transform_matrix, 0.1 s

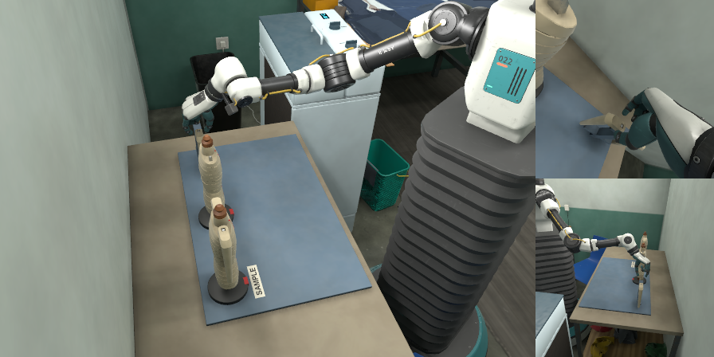R 459 -671 189, -13 -22 -97, 86 -50 0, 19, tips 15 23 125, 15 71 126, 6 43 74, -10 40 66, -22 39 60. Base. Camera 1062 234 979, -52 -52 -68, -71 70 0
matrix: 0.486 0.864 -0.130 0.459 0.836 -0.503 -0.220 -0.671 -0.255 -0.002 -0.967 0.189; gripper: 0.019; thumb: 0.015 0.023 0.125; index: 0.015 0.071 0.126; middle: 0.006 0.043 0.074; ring: -0.010 0.040 0.066; little: -0.022 0.039 0.060
base: 0.000 0.000 0.000

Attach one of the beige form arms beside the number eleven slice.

matrix: 0.487 0.864 -0.129 0.457 0.835 -0.504 -0.221 -0.673 -0.256 0.000 -0.967 0.178; gripper: 0.015; thumb: 0.015 0.025 0.125; index: 0.015 0.069 0.126; little: -0.021 0.039 0.060
